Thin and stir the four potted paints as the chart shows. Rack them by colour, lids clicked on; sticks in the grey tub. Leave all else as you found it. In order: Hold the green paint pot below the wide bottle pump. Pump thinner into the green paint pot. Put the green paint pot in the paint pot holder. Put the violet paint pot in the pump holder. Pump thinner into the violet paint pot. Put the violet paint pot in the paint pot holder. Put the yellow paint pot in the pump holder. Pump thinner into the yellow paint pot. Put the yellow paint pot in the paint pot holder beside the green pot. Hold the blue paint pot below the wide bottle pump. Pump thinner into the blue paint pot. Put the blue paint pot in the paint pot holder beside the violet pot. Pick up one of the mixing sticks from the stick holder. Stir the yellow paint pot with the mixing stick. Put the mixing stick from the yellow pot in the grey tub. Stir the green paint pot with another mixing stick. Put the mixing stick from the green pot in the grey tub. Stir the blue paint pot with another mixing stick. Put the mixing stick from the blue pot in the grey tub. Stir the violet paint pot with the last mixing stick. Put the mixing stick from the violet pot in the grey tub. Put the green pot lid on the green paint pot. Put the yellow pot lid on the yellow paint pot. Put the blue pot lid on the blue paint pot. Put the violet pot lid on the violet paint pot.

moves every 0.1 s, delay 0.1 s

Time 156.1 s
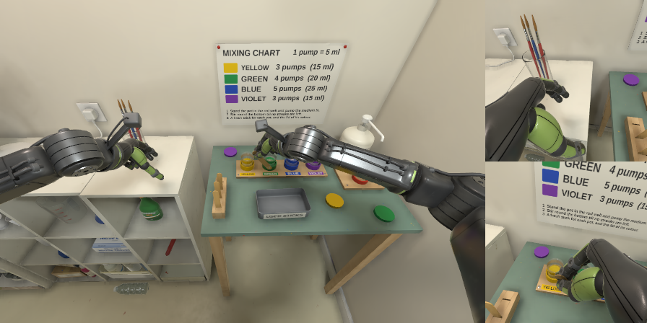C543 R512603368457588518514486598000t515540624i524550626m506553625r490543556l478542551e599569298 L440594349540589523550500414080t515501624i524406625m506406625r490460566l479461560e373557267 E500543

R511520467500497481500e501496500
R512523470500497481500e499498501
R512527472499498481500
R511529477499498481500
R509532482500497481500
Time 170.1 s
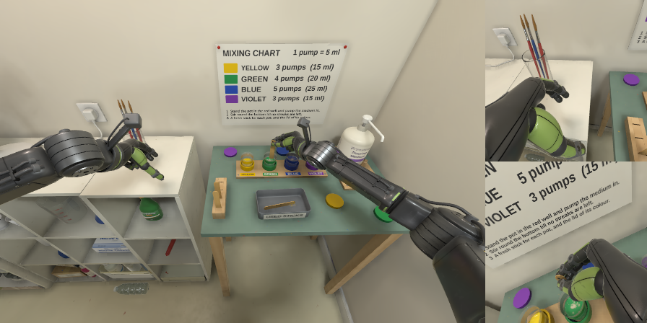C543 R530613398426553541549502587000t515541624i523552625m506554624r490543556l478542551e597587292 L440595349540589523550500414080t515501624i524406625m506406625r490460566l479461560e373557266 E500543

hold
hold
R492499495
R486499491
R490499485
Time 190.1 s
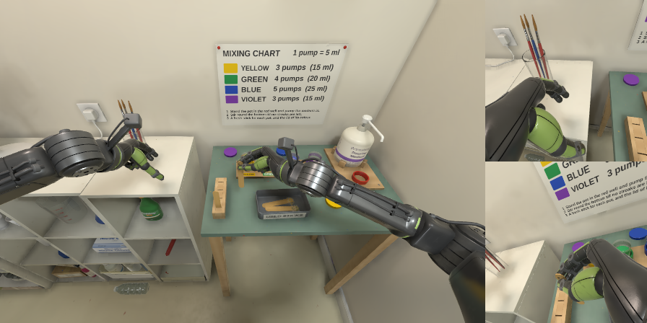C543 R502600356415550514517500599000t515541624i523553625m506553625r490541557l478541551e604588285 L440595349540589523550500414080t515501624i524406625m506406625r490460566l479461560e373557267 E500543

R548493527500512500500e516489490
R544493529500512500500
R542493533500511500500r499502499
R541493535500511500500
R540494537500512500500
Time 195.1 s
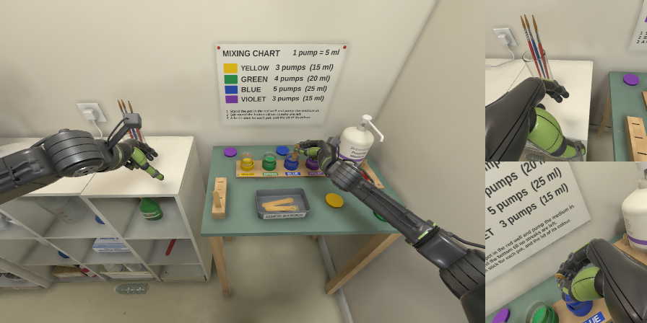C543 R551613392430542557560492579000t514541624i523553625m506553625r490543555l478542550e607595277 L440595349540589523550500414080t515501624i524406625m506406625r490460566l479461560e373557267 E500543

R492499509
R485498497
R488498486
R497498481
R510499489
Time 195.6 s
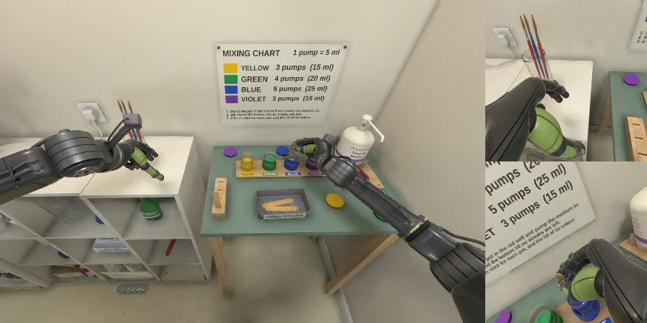C543 R548613393430542557560492580000t514541624i523553625m506553625r490543555l478542550e604596279 L440595349540589523550500414080t515501624i524406625m506406625r490460566l479461560e373557266 E500543

R515499501
R512499512
R504499516
R492499509
R485499497e493504504
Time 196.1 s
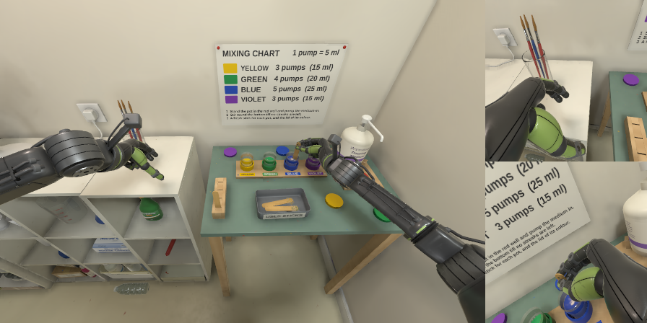C543 R552613395430542557560493580000t514541624i523553625m506553625r490543555l478542550e605595279 L439595349540589523550500414080t515501624i524406625m506406625r490460566l479461560e373557267 E500543

R487499486e500506495
R497498481e506505489
R509499489e508499491
R516499499e507494497
R513499503e504495500
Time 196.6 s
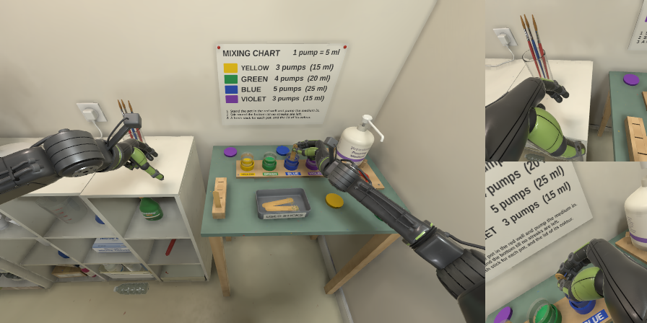C543 R549613391430543557560492579000t514541624i523553625m506553625r490543555l478542550e606596277 L440595349540589523550500414080t515501624i524406625m506406625r490460566l479461560e373557267 E500543

Re502498501
hold
hold
hold
hold
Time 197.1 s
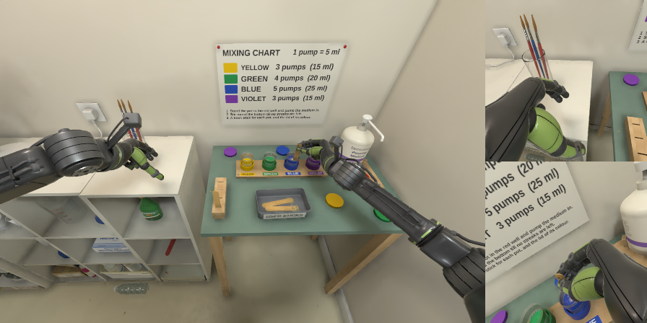C543 R552613392430542557560492579000t514541624i523553625m506553625r490543555l478542550e607595277 L440594349540589523550500414080t515501624i524406625m506406625r490460566l479461560e373557267 E500543

hold
R500499508
R499499515
R491499509
R485500497
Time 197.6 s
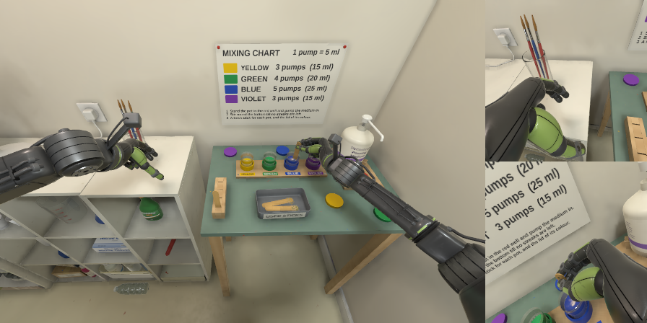C543 R552613395430542557560492580000t514541624i523553625m506553625r490543555l478542550e605594279 L440594349540589523550500414080t515501624i524406625m506406625r490460566l479461560e373557267 E500543

R488498487
R497498482t499513495m500492496
R510499489
R516500500
R512499512e501490508
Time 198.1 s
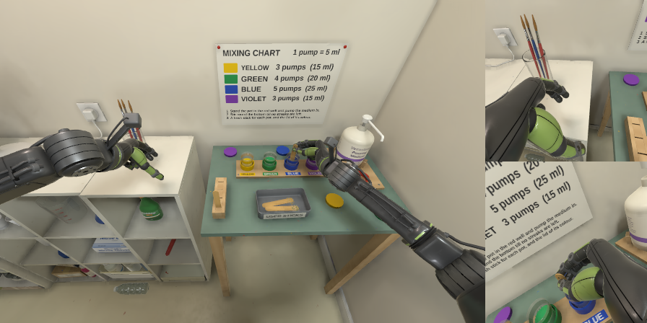C543 R549613391430543557560492579000t514541624i523553625m506553625r490543555l478542550e606597277 L440594349540589523550500414080t515501624i524406625m506406625r490460566l479461560e373557267 E500543

R503499516e494492514
R492498509e491499510
R485499497e493506503
R488498486e499508495
R497499481e505505489
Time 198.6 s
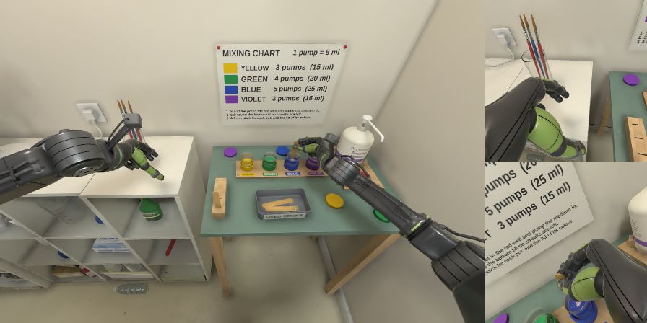C543 R549613395430543557560492580000t514541624i523553625m506553625r490543555l478542550e604595280 L440595349540589523550500414080t515501624i524406625m506406625r490460566l479461560e373557266 E500543

R509499489
R516499501
R513499512
R503499516
R491499509
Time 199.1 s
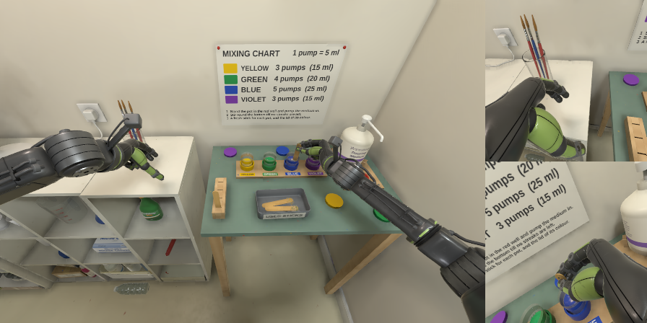C543 R552613393430542557560492579000t514541624i523553625m506553625r490543555l478542550e606595278 L439595349540589523550500414080t515501624i524406625m506406625r490460566l479461560e373557267 E500543

R485499497
R488498486
R497498481
R509498489
R516499501
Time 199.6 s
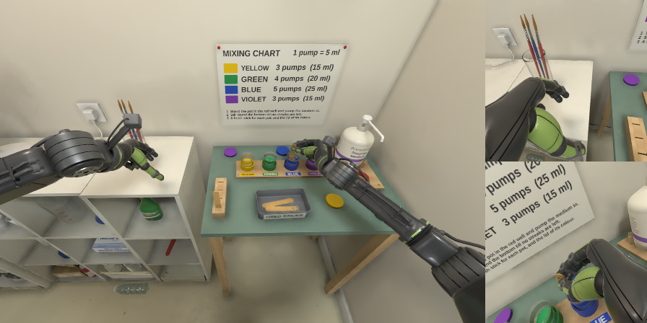C543 R548613391430542557560492579000t514541624i523553625m506553625r490543555l478542550e605597277 L440595349540589523550500414080t515501624i524406625m506406625r490460566l479461560e373557267 E500543

R513499512
R504500516e495493513
R491500509e492499511
R485498498e493505504
R488498486e499507494
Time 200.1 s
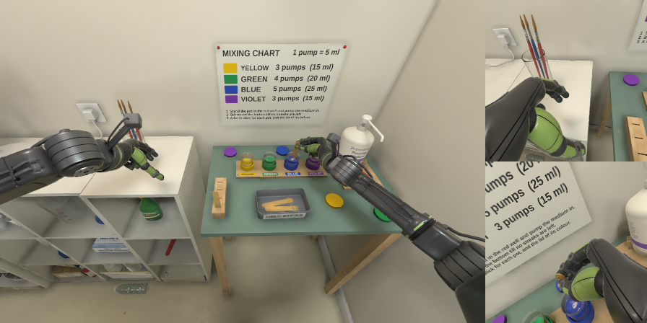C543 R551613396430543557560492580000t514541624i523553625m506553625r490543555l478542550e604594280 L440595349540589523550500414080t515501624i524406625m506406625r490460566l479461560e373557267 E500543

R497498481e505505489
R509499489e508499491
R516499501e506494499
R513499512t501513495e500492507
R503500516e493495513
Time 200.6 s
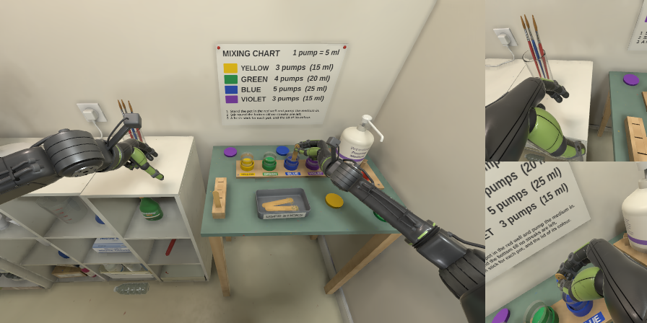C543 R551613392430542557560492579000t514541624i523553625m506553625r490543555l478542550e607596277 L440595349540589523550500414080t515501624i524406625m506406625r490460566l479461560e373557267 E500543

R491499509e491501510
R485499497e493506503
R488497486e499507494
R497498481e505505489
R509499489e508499492
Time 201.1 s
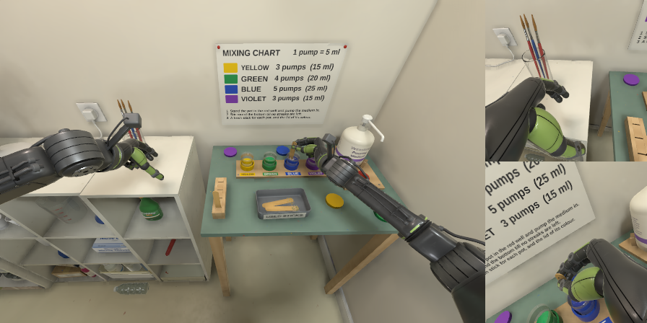C543 R548613393430542557560492580000t515541624i523553625m506553625r490543555l478542550e604596279 L440595349540589523550500414080t515501624i524406625m506406625r490460566l479461560e373557266 E500543

R516499501e506494499
R513499512e500493507
R503500516e493495513
R491499509e491500510
R485498497
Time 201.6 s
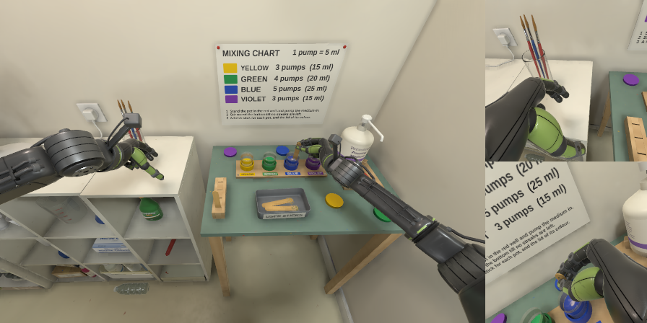C543 R552613395430542557560492580000t515541624i523553625m506553625r490543555l478542550e605594279 L439595349540589523550500414080t515501624i524406625m506406625r490460566l479461560e373557267 E500543

R488498486
R497499482
R509499489
R516499499
R513499502
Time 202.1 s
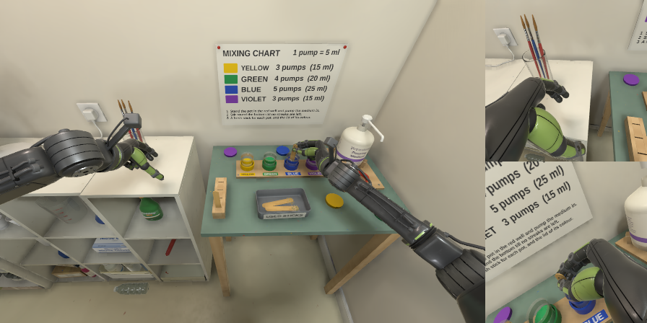C543 R549613391430543557560492579000t515541624i523553625m506553625r490543555l478542550e606597277 L440595349540589523550500414080t515501624i524406625m506406625r490460566l479461560e373557267 E500543

hold
hold
hold
hold
hold
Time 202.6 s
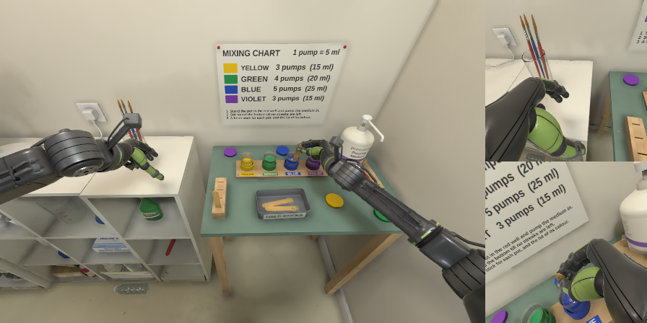C543 R552613391430542557560492579000t515541624i523553625m506553625r490543555l478542550e607595276 L440595349540589523550500414080t515501624i524406625m506406625r490460566l479461560e373557267 E500543

hold
R500499509
R499499516
R491499510
R485499497
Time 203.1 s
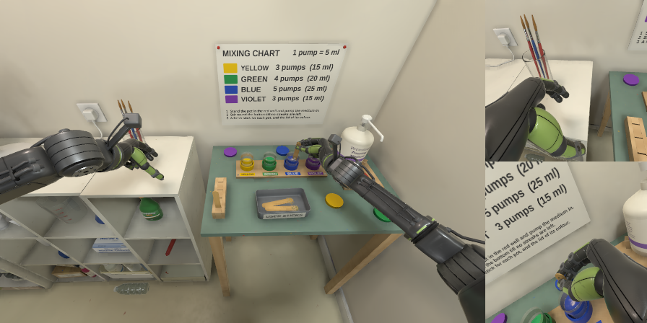C543 R552613395430542557560492580000t515541624i523553625m506553625r490543555l478542550e605595279 L440595349540589523550500414080t515501624i524406625m506406625r490460566l479461560e373557267 E500543

R488498486e500506495
R498498481e507503490
R509499489e508498492
R515499501e506493499
R513499512
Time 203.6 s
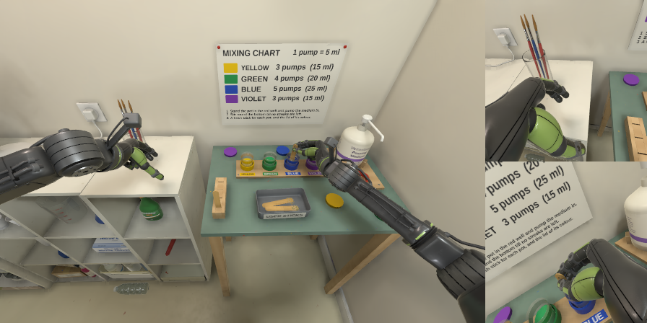C543 R549613391430543557560492579000t515541624i523553625m506553625r490543555l478542550e606596277 L440594349540589523550500414080t515501624i524406625m506406625r490460566l479461560e373557267 E500543

R504499516
R491499509
R485499497
R488498486
R497498481
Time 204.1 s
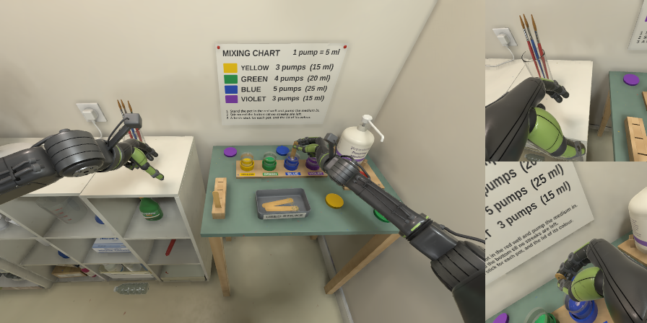C543 R549613395430543557560492580000t515541624i523553625m506553625r490543555l478542550e604596280 L440595349540589523550500414080t515501624i524406625m506406625r490460566l479461560e373557266 E500543

R509499489
R516500501
R513499512
R504499516
R491499509
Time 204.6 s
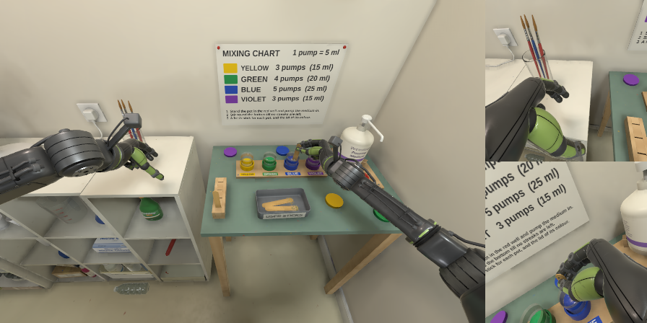C543 R552613393430542557560492579000t514541624i523553625m506553625r490543555l478542550e606595278 L439595349540589523550500414080t515501624i524406625m506406625r490460566l479461560e373557267 E500543

R485498498e493504504
R488499486e500505495
R497498481
R509498489
R515499500
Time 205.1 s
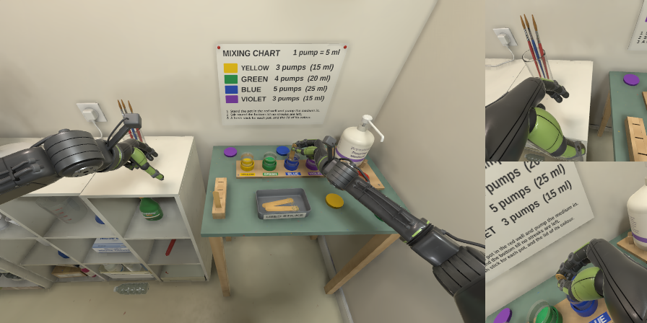C543 R548613391430543557560492579000t514541624i523553625m506553625r490543555l478542550e605597277 L440595349540589523550500414080t515501624i524406625m506406625r490460566l479461560e373557267 E500543

R513499512
R504500516
R491499509
R485499497
R488498486
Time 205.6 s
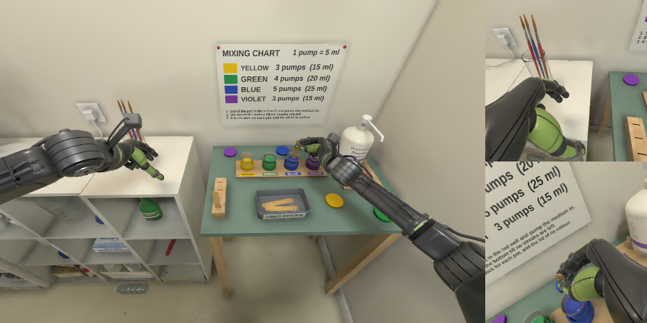C543 R551613396430542557560493580000t514541624i523553625m506553625r490543555l478542550e604595280 L440595349540589523550500414080t515501624i524406625m506406625r490460566l479461560e373557266 E500543

R497498482
R509499489
R516499501e508492499
R513499512e502490508
R504499516e494493513
